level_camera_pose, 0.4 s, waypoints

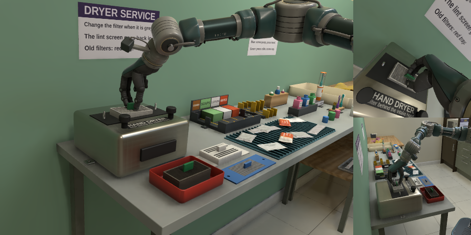R -109 222 815, -3 100 0, -68 -2 74, 20, tips 15 27 124, 23 63 125, 7 61 125, -10 42 63, -22 40 56. Base. Camera 372, 2 30 95, 100 -8 0
R473555454497600500432498574020t500500500i500500500m500500500r500500500l500500500 B500500500

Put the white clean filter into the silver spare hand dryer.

R473552454501600500431501572015t500505500i500499500m500499500r500500502l500500502
